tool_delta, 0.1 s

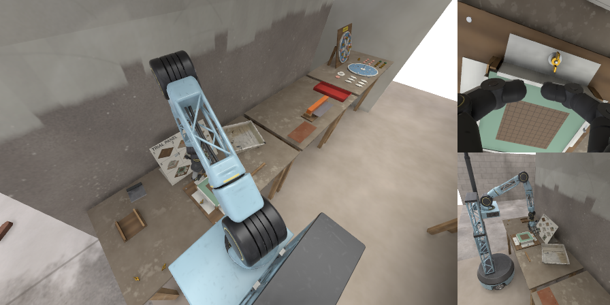R -178 982 635, 1 100 2, 50 -2 87, 16, tips 0 -21 158, 30 124 157, 0 19 160, -30 124 158. Base. Head -43 50. Camera 1081, 0 77 64, 100 0 0

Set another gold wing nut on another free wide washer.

R487438494500500480501t500500500i500500500m500499500r500501499 B500500500
